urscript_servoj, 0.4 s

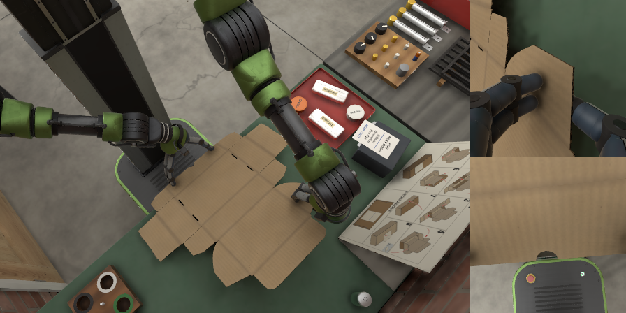R joints -54 -22 88 15 -19 122, 302 3 -6, 48 0 -88, -1 -100 0, 126, tips 0 -82 141, 12 82 142, -12 81 142. L joints -10 42 37 -10 -67 -159, 639 128 135, -45 1 -89, 88 17 -44, 7, tips 0 10 144, 12 -13 146, -12 -16 147. Torso joints 836. Base. Camera 702 -137 989, -30 24 -92, 69 72 -4
servoj([-0.9357, -0.3830, 1.5308, 0.2552, -0.3256, 2.1276]) # right
rq_move(0) # right
set_thumb([0.000, -0.082, 0.141]) # right
set_index([0.012, 0.082, 0.142]) # right
set_middle([-0.012, 0.081, 0.142]) # right
servoj([-0.1767, 0.7275, 0.6406, -0.1663, -1.1705, -2.7802]) # left
rq_move(241) # left
set_thumb([0.000, 0.010, 0.144]) # left
set_index([0.012, -0.013, 0.146]) # left
set_middle([-0.012, -0.016, 0.147]) # left
set_torso([0.836])
set_base([0.000, 0.000, 0.0000])

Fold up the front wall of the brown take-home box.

servoj([-0.9440, -0.4177, 1.6038, 0.1292, -0.3551, 2.2339]) # right
set_thumb([0.000, -0.086, 0.139]) # right
set_index([0.012, 0.085, 0.140]) # right
set_middle([-0.012, 0.085, 0.140]) # right
servoj([-0.1769, 0.7269, 0.6418, -0.1675, -1.1692, -2.7793]) # left
rq_move(255) # left
set_thumb([0.000, 0.002, 0.141]) # left
set_index([0.012, -0.005, 0.143]) # left
set_middle([-0.012, -0.006, 0.143]) # left
set_base([0.000, 0.000, -0.0002])
